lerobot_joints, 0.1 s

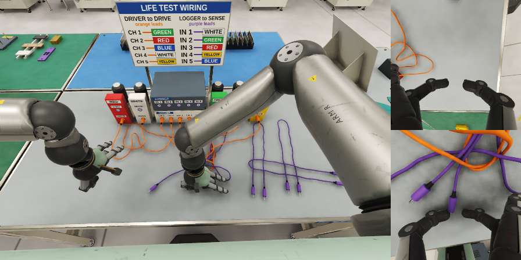R joints 94 -1 -129 106 -56 -1 -76, 358 -25 4, -7 -11 -99, -1 -99 11, 20, tips 0 -20 129, 23 100 132, 0 18 131, -23 100 132. L joints 108 58 -125 140 -78 -20 150, 376 310 134, 17 16 -97, -93 34 -10, 24, tips 0 21 129, 23 -102 129, 0 -20 131, -23 -103 129. Torso joints 776. Base. Head -2 53. Camera 129 0 694, 60 -2 -80, -3 -100 0
{"right_j1.pos": 93.5, "right_j2.pos": -0.5, "right_j3.pos": -129.3, "right_j4.pos": 106.0, "right_j5.pos": -56.0, "right_j6.pos": -1.2, "right_j7.pos": -76.2, "right_grip.pos": 16, "right_thumb_x.pos": 0.0, "right_thumb_y.pos": -19.6, "right_thumb_z.pos": 129.0, "right_index_x.pos": 23.0, "right_index_y.pos": 99.6, "right_index_z.pos": 131.8, "right_middle_x.pos": 0.0, "right_middle_y.pos": 18.0, "right_middle_z.pos": 130.6, "right_ring_x.pos": -23.0, "right_ring_y.pos": 99.7, "right_ring_z.pos": 131.8, "left_j1.pos": 107.9, "left_j2.pos": 57.7, "left_j3.pos": -124.5, "left_j4.pos": 139.7, "left_j5.pos": -77.9, "left_j6.pos": -19.6, "left_j7.pos": 149.9, "left_grip.pos": 19, "left_thumb_x.pos": 0.0, "left_thumb_y.pos": 21.3, "left_thumb_z.pos": 128.6, "left_index_x.pos": 23.0, "left_index_y.pos": -102.3, "left_index_z.pos": 129.0, "left_middle_x.pos": 0.0, "left_middle_y.pos": -20.0, "left_middle_z.pos": 130.6, "left_ring_x.pos": -23.0, "left_ring_y.pos": -102.6, "left_ring_z.pos": 129.0, "t1.pos": 775.6, "forward.pos": 0.0, "left.pos": 0.0, "turn_left.pos": 0.0, "pan.pos": -1.9, "tilt.pos": 53.1}

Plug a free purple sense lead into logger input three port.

{"right_j1.pos": 93.3, "right_j2.pos": -0.1, "right_j3.pos": -128.2, "right_j4.pos": 106.0, "right_j5.pos": -57.1, "right_j6.pos": -1.2, "right_j7.pos": -75.8, "right_grip.pos": 16, "right_thumb_x.pos": 0.0, "right_thumb_y.pos": -19.3, "right_thumb_z.pos": 129.0, "right_index_x.pos": 23.0, "right_index_y.pos": 103.6, "right_index_z.pos": 127.9, "right_middle_x.pos": 0.0, "right_middle_y.pos": 18.7, "right_middle_z.pos": 130.6, "right_ring_x.pos": -23.0, "right_ring_y.pos": 103.6, "right_ring_z.pos": 127.9, "left_j1.pos": 108.1, "left_j2.pos": 57.8, "left_j3.pos": -124.5, "left_j4.pos": 139.8, "left_j5.pos": -78.0, "left_j6.pos": -19.4, "left_j7.pos": 149.8, "left_grip.pos": 19, "left_thumb_x.pos": 0.0, "left_thumb_y.pos": 21.8, "left_thumb_z.pos": 128.8, "left_index_x.pos": 23.0, "left_index_y.pos": -102.3, "left_index_z.pos": 128.9, "left_middle_x.pos": 0.0, "left_middle_y.pos": -20.7, "left_middle_z.pos": 130.1, "left_ring_x.pos": -23.0, "left_ring_y.pos": -102.4, "left_ring_z.pos": 129.5, "t1.pos": 773.9, "forward.pos": 0.0, "left.pos": 0.0, "turn_left.pos": 0.0, "pan.pos": -1.9, "tilt.pos": 53.1}
